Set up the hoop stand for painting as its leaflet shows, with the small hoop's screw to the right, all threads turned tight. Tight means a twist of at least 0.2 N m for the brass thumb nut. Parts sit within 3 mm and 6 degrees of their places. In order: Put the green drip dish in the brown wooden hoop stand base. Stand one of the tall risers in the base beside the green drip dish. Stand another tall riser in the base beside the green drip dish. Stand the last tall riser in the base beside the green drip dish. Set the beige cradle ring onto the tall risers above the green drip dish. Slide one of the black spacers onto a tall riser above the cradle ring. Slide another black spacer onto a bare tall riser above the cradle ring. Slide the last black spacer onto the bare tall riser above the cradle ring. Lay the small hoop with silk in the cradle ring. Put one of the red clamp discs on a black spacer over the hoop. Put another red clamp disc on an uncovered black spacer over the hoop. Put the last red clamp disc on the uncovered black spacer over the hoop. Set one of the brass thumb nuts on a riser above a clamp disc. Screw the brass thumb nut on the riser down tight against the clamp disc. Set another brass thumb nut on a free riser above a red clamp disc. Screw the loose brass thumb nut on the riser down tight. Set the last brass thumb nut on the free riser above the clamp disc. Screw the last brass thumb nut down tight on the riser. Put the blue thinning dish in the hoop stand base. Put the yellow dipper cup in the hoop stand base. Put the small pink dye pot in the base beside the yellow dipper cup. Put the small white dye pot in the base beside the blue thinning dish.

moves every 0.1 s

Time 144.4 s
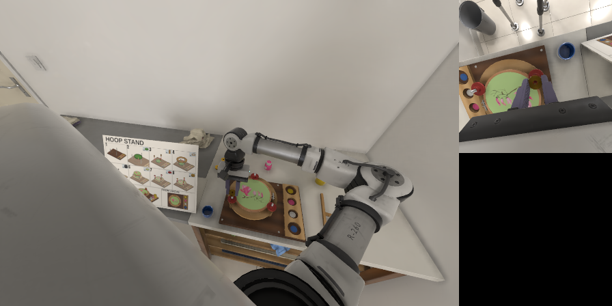C543 R501637332495597474402501521024e580576299

R500503498
R500504498
R500505500
R500506500
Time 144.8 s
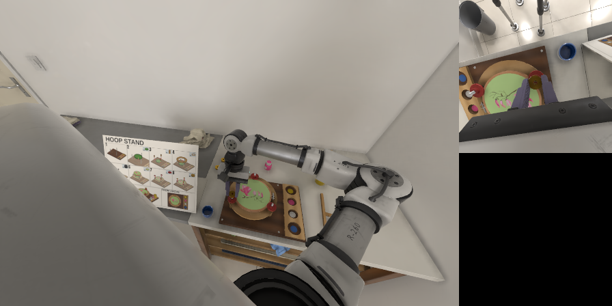C543 R501639332495596474402501521024e581577299

R500506500
R500506500
R500506500
R500506500
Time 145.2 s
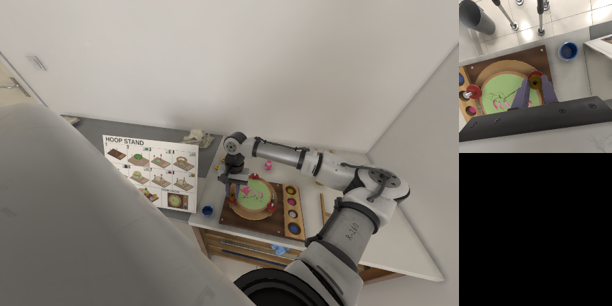C543 R501641332495596474402501521024e581578299

R500500500
hold
hold
hold
hold
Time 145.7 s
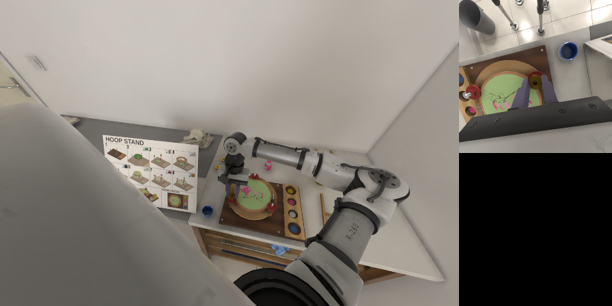C543 R501641332495596474402501521024e581579299

hold
R500500501500500500512
hold
hold
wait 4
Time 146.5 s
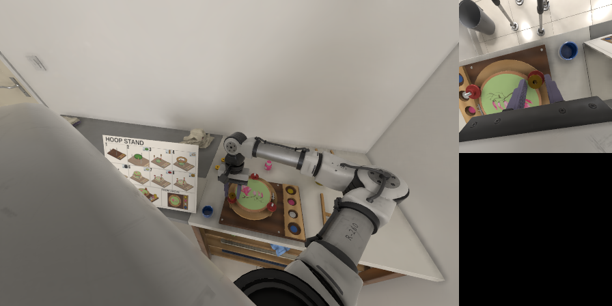C543 R501641332495596474402501521036e581579299

R500500500503500500500
R500500500507500499500
R500500501512500498500
R500501501516499496500
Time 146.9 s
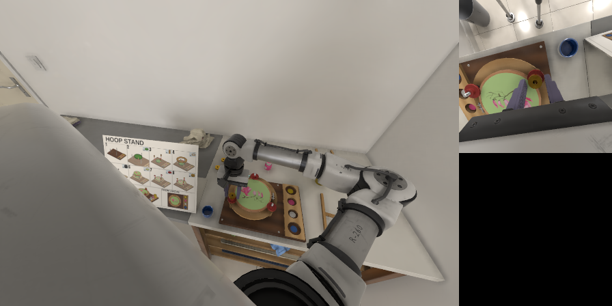C543 R501641332497599486402500521036e582577297

R500501501516500497500
R501501500512500498500
R501501500506500499500
R500501500502500499500
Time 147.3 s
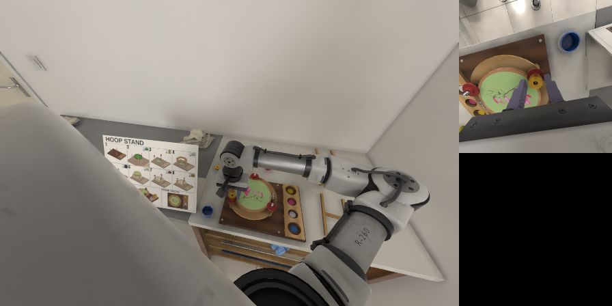C543 R501642332500600500402500521036e584575295

hold
R500500500500500500464
hold
hold
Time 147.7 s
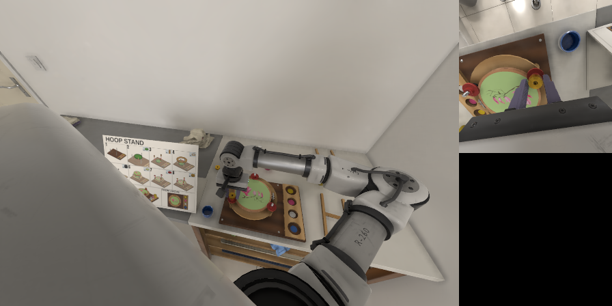C543 R501642332500600500402500521025e584575295

hold
hold
hold
R500500500500522500500e498495501
R500500500500545500500
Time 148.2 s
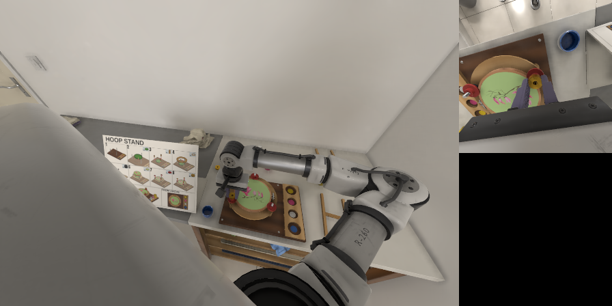C543 R501642332500600500405500530024e583575295

R500500500501558500500e498495501
R500500500501558500500
R499500500501558501500e499496500
R499500501501559501500
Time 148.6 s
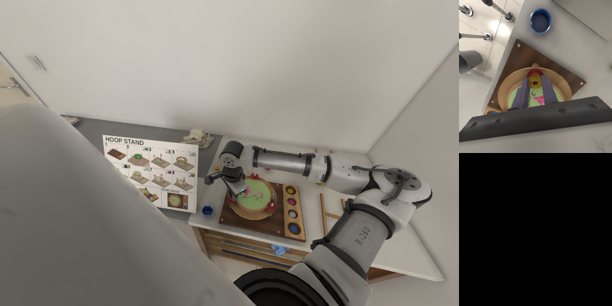C543 R501642332500600500446500584024e583573295

R499500501501559501500e499496500
R499500501501559501500
R499500502501558500500e500496500
R499500502502558500500e499494500
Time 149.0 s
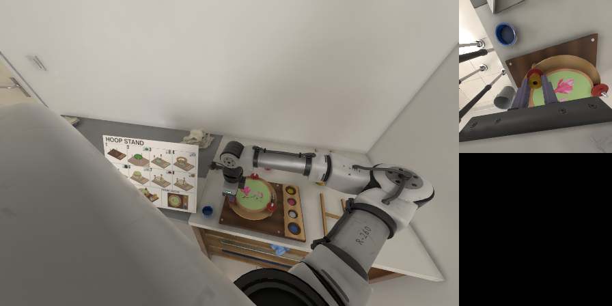C543 R501642332500600499535501594024e583572295

R499500503502559500500
R499500503502556500500e500496500
R499500503502544500500
R499500504502530500500
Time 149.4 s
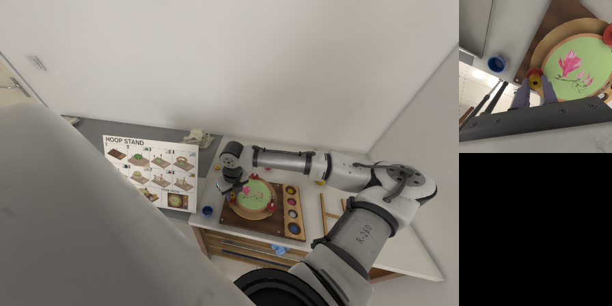C543 R501642332500600499589500546024e583570295

R500500504502522500500e499496500
R500500504502519500500e499495500
R500500504502519500500e499496500
R500500504502522500500e498498501
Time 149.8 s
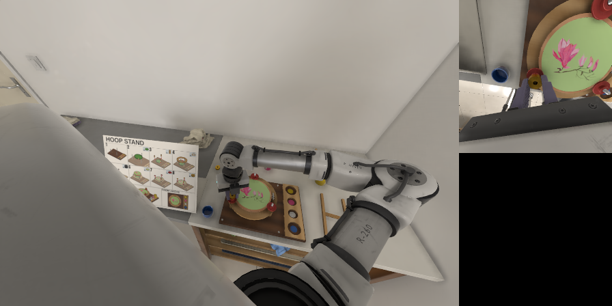C543 R501642332500600499598500519024e583569295

R500500504502534500500e499496500
R500500504502548500500e499495500
R501500504502557500500e498493500
R501500504502559500500e500494499
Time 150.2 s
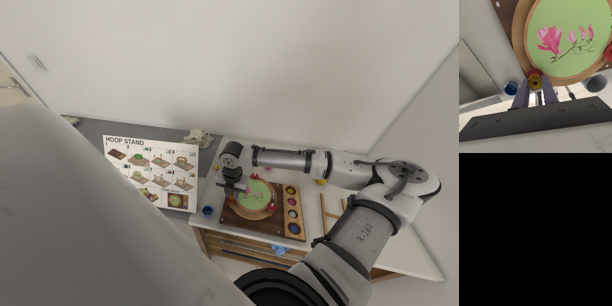C543 R501642332500600499592500460024e582568295

R501500504502559500500e498493500
R502500504502558500500e499494499
R502500504502558500500e499494499
R502500503501555500500e499494499
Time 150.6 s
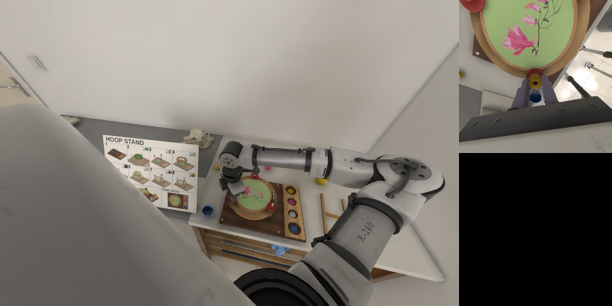C543 R501642332499600499534500406024e582566295

R502500503501537499500
hold
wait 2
R500500500500500500500
hold
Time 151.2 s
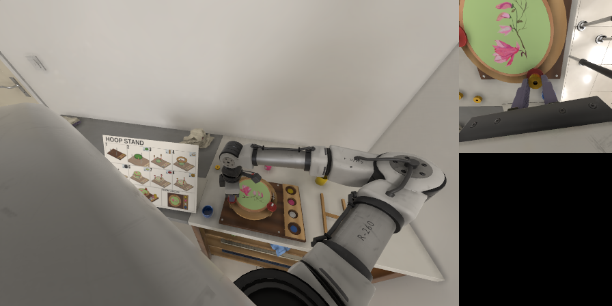C543 R500642332499600499502499400024e581564295

hold
hold
R500500500500500500511
hold
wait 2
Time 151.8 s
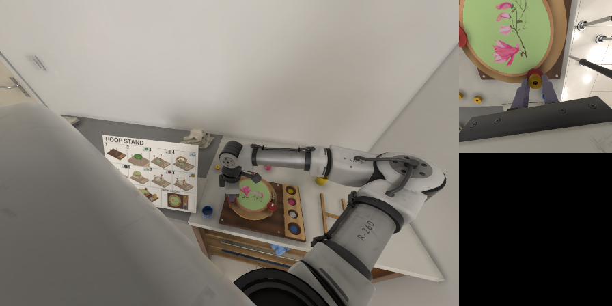C543 R500642332499600499502499400032e581564295

hold
hold
R501500501501491500500
R502500501501469499500
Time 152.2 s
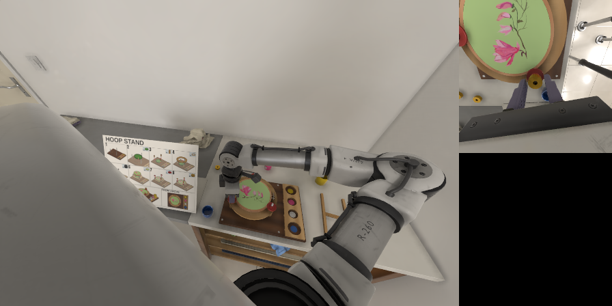C543 R500642332499600500506500400035e582565295

R503500501500450499500e502504499
R502500501500441499500
R502500501500440500500e502504498
R501500500499439500500
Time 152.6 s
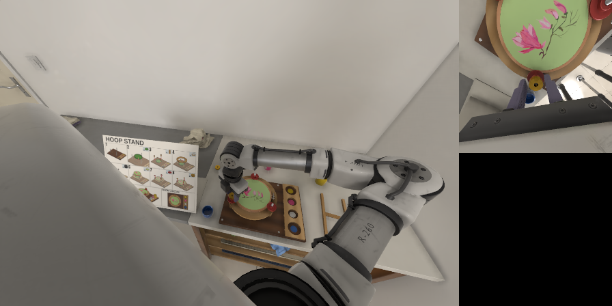C543 R501642332500600501572501431035e583567294

R501500500499439499500
R500500500499439499500e501506501
R500500500500439499500
R500500500500439500500e501503499
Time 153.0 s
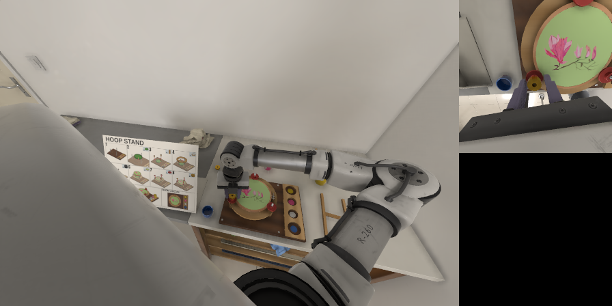C543 R502642332500600500600500509035e583569295

R500500499499439500500
R500500500499440499500e500503501
R500500500499440499500
R500500500500439499500e499502501
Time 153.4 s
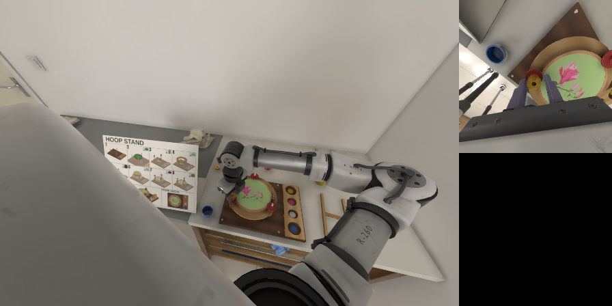C543 R501642332500600500560500580035e583571295

R500500500499439500500
R500500500499439500500e500501500
R500500500499439500500
R500500500500439500500
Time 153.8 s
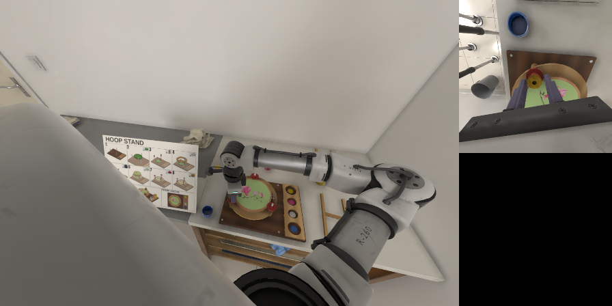C543 R501642332500600500479500598035e583572295

R500500500500440500500e500504500
R500500500500440499500
R500500500500439499500e499501501
R500500500500439500500
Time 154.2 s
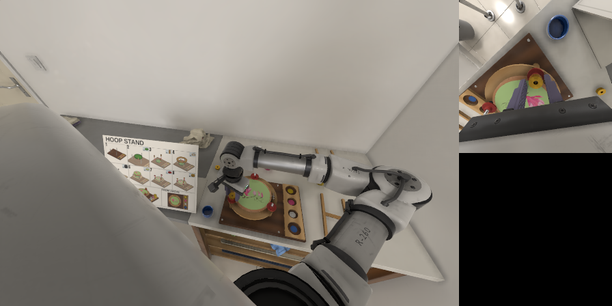C543 R501642332500600500413500549035e584574295

R500500500499439500500e500502500
R500500500499439500500
R500500500500439499500e499501501
R500500500500440500500
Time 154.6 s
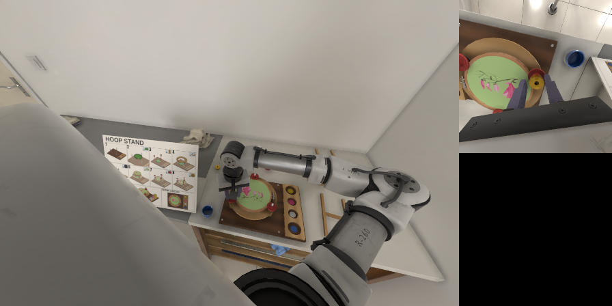C543 R501642332500600500403500478035e584575295

R500500500500448500465e501501499
R500501500499470500500
hold
R500500500500499500500
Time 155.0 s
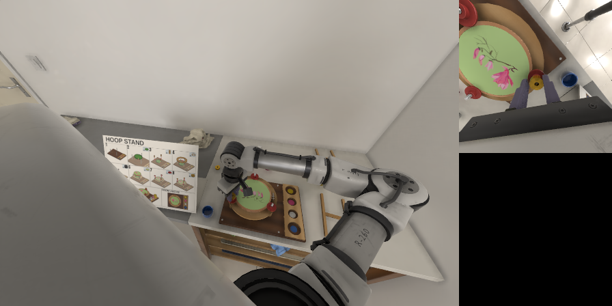C543 R501642332499600500431499428024e584576295

hold
hold
hold
hold
R502500502501522499500
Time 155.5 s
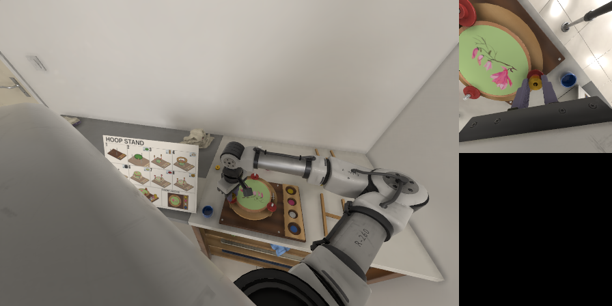C543 R501642332499600500431499427024e584576295

R502500502501544500500e500496499
R502500502501556500500
R502500502501558499500
R502500502501558499500e500495500
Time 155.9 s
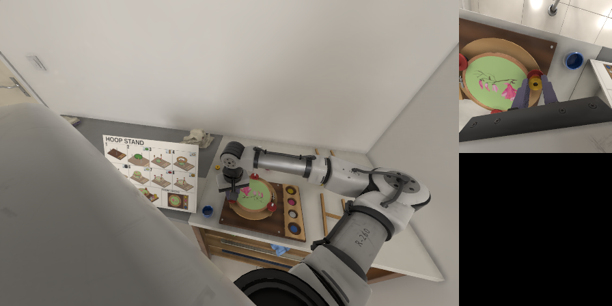C543 R501642332499600500401499485024e584575295

R502500502501558499500
R502500502501558499500
R503500502501558500500e501496498
R503500502501558499500
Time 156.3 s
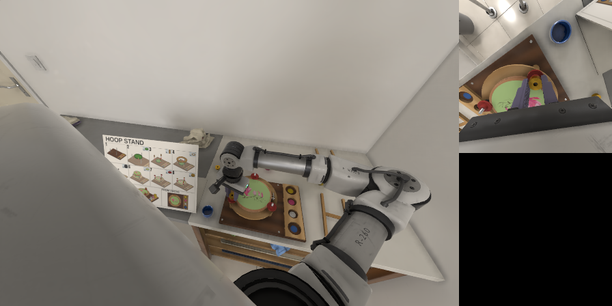C543 R501642332499600500420499559024e584574295

R503500502501558499500
R503500502501558499500e501495499
R503500502501558499500
R503500502501558499500e499493500
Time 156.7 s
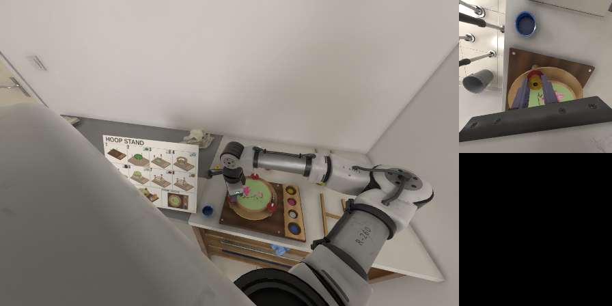C543 R501643332499600500485500599024e584573295

R503500501501558499500
R503500501501558499500e500493499
R503500501501558499500
R503500501501558499500e499494500
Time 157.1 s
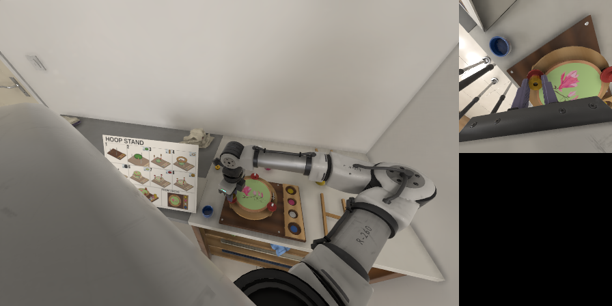C543 R501642332499600500560501580024e583571295

R503500501501558500500
R503500501501558500500e500492498
R503500501501558499500
R503500501500557499500
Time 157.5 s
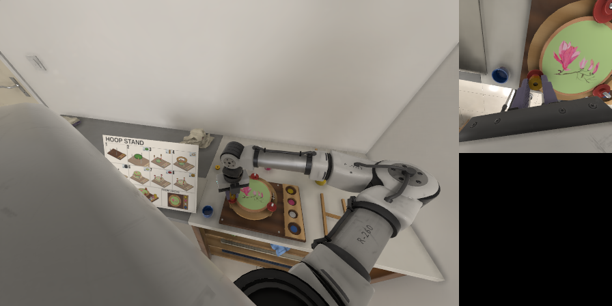C543 R501642332499600500599501514024e583569295

R502500501501557500500e498494500
R502500501501558500500
R502500501501558500500
R502500501501558500500e498495500
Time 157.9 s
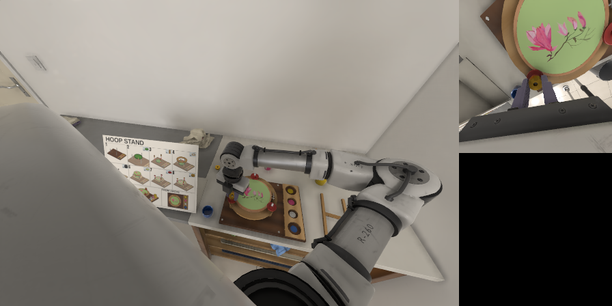C543 R501643332499600500580501440024e583568295

R502500501501558500500
R502500501501558500500e499492499
R502500501501554500500
R502500501501536500500
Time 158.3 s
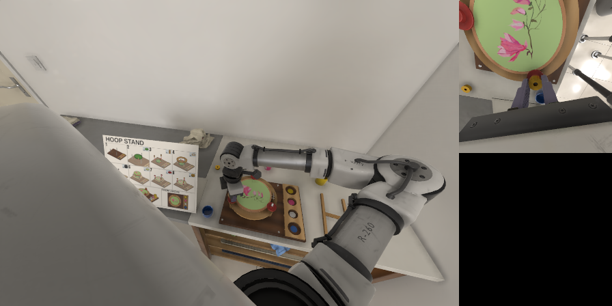C543 R501643332499600500516500401024e582566295

hold
hold
hold
R500500500500500500500
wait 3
R500500500500500500511
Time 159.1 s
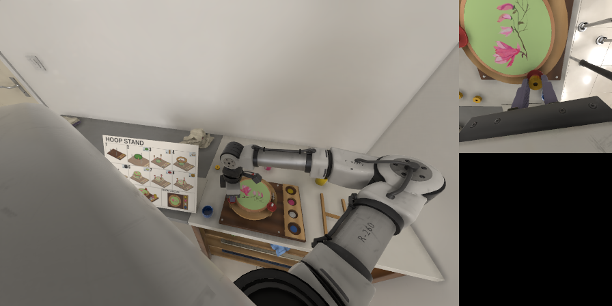C543 R501643332499600500504500400024e582566295

hold
hold
hold
hold
hold
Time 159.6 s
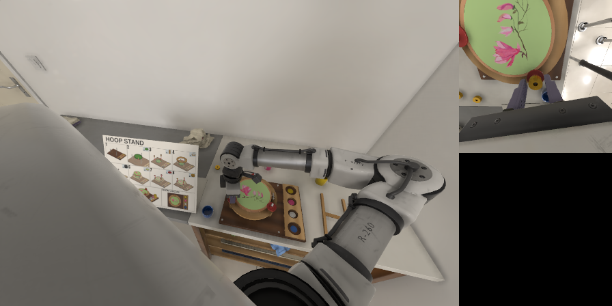C543 R501643332499600500504500400035e582566295

R501500500500492500500
R501500501500471499500
R501500501500451499500e501502500
R501500501500442500500
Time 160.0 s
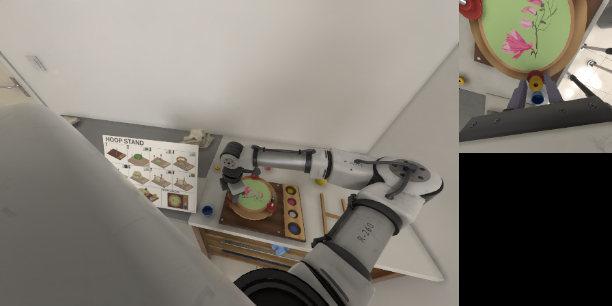C543 R501643332500600500547500412035e582567295

R500500500500440500500
R500500500500439500500e502505499
R500500500499439499500
R500500500499439499500e500502501
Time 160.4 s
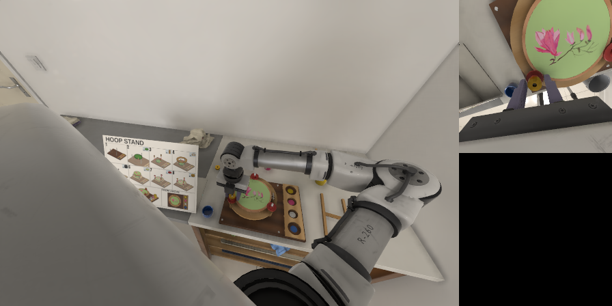C543 R501643332500600500597500477035e583569294

R500500500499439499500
R500500500500439500500e500505500
R500500500500440500500
R500500500500440500500e501503499
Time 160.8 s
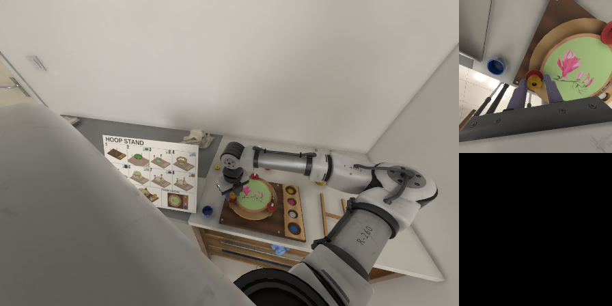C543 R501643332499600501582500557035e583571294

R500500500499439499500
R500500500499439499500e500502501
R500500500499439499500
R500500500500439500500e501502499
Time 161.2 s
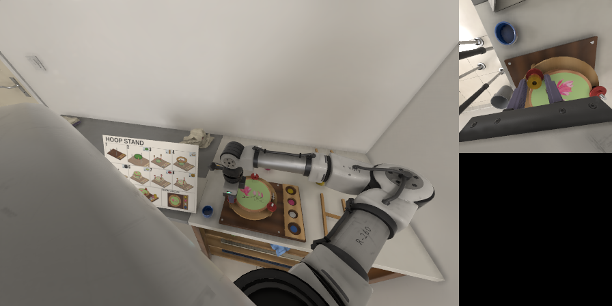C543 R501643332500600500522500598035e583572295

R500500500500439500500
R500500500500440500500
R500500500499440499500e500502501
R500500500499439499500
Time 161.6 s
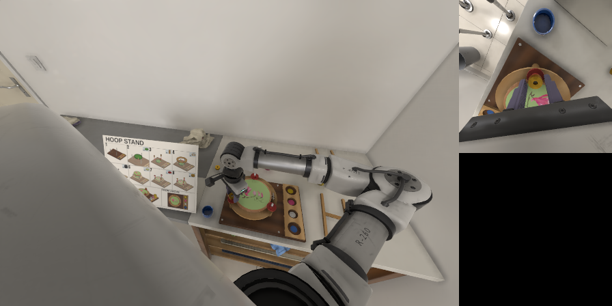C543 R501643332500600500433500574035e584574294

R500500500500439499500e500499500
R500500500500439500500
R500500500499439500500
R500500500499439500500e500503500
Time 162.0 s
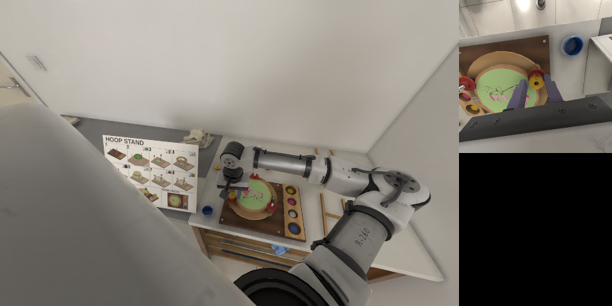C543 R501642332500600500400500499035e584575295

R500500500500439500500
R500500500500440500500e501500499
R500500500500448500465
R500500500500470499500
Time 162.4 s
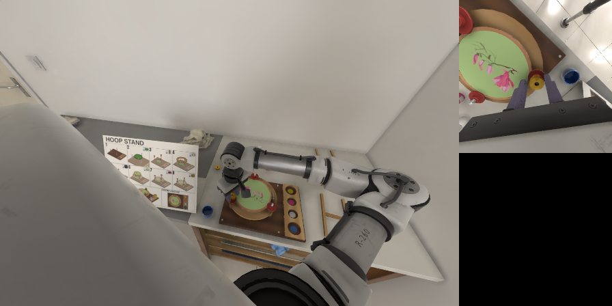C543 R501643332499600501429500430035e584576294

R500500500500489500500
hold
hold
hold
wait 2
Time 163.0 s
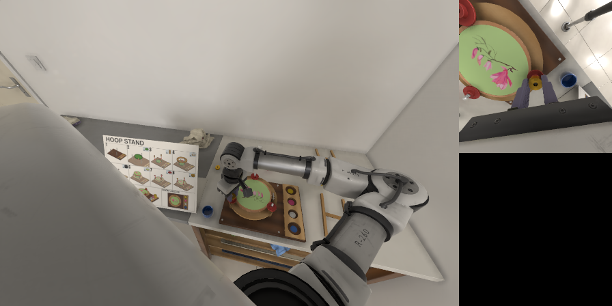C543 R501643332499600500431500427024e584576295

R501500502500523500500
R501500502500545500500e500496500
R502500502501557500500
R502500502501557500500
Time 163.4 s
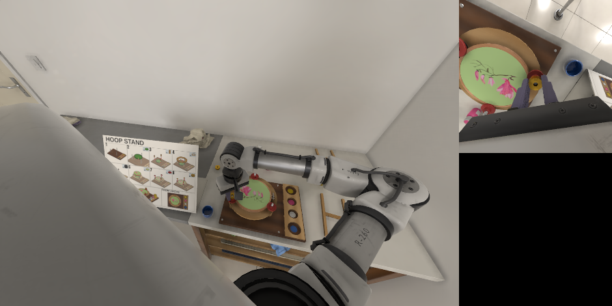C543 R501643332499600500406499467024e584575295

R502500502501558500500e499497500
R502500502501558500500
R502500502501558500500e500494499
R502500502501558500500
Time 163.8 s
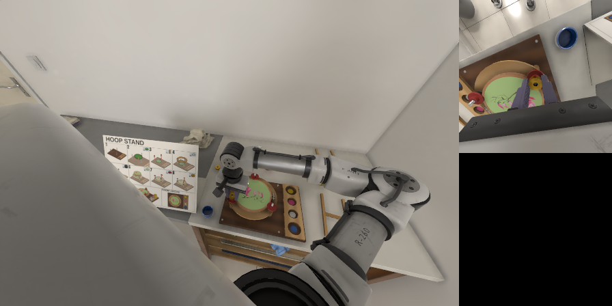C543 R501643332499600500410499543024e584575295

R502500502501558500500
R503500502501558500500e500497499
R503500502501558500500
R503500502501558499500e501495499
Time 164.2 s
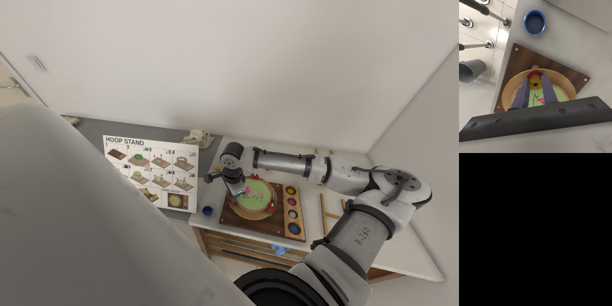C543 R501643332499600500457500590024e584574295

R503500501501558499500
R503500501501558499500e499495500
R503500501501558499500e500492499
R503500501501558499500
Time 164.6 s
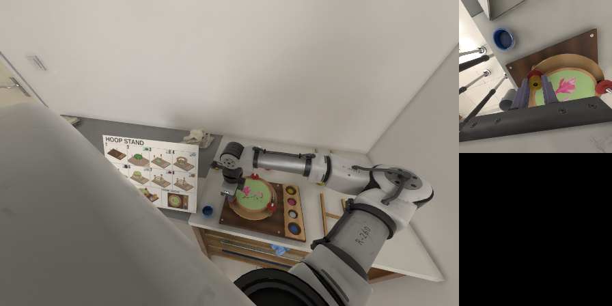C543 R501643332499600500543501590024e583572295

R503500501501558499500
R503500501501558499500e501496499
R503500501501558499500
R503500500501558500500e500493498
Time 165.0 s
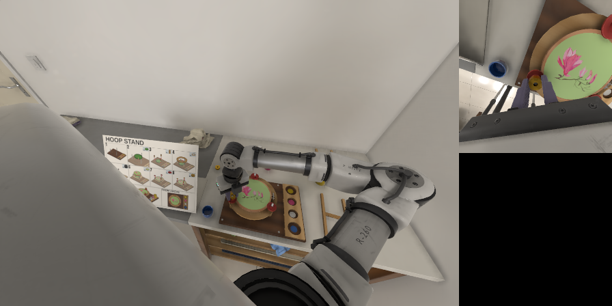C543 R501643332499600500594501533024e583572295

R502500500501558500500
R502500500501558500500e499492499
R502500500500557500500
R502500500500557500500
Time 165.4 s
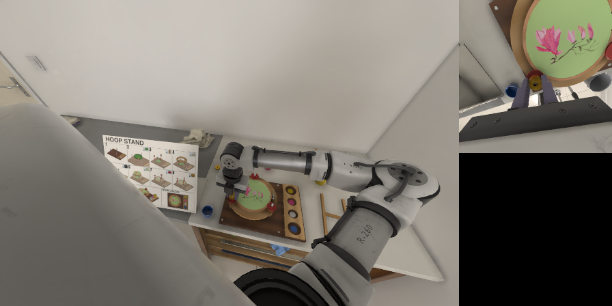C543 R501643332499600500590501457024e583569295

R502500500500558500500e500495499
R502500501501558500500
R502500501501558500500e498494500
R502500501501554500500
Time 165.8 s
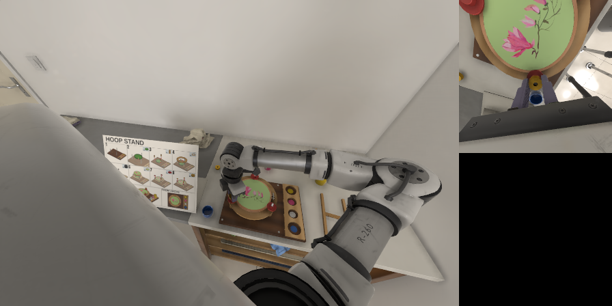C543 R501643332500600500533500406024e583568295

R502500501501536500500
R501500501501516500500e500496499
hold
hold
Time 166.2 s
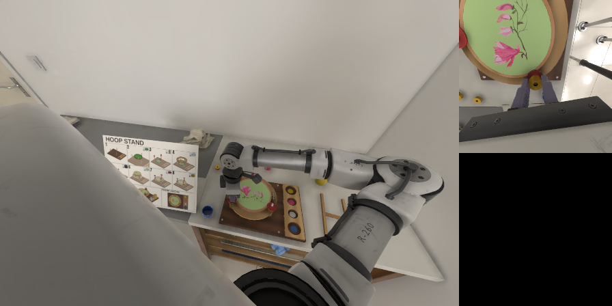C543 R501643332499600500503500400024e582567295

R502500501500501500511
hold
hold
hold
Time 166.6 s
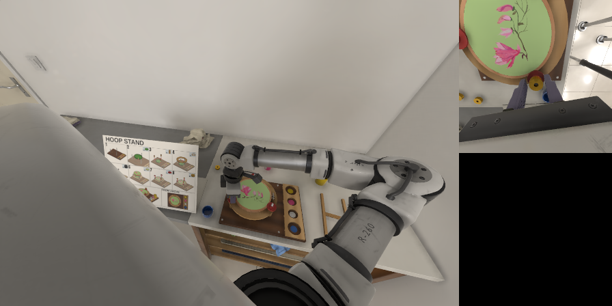C543 R501643332499600500502500400035e582567294

R500500500501496499500
R499500500500477499500
R499500500500455500500e501504500
R500500500499443500500
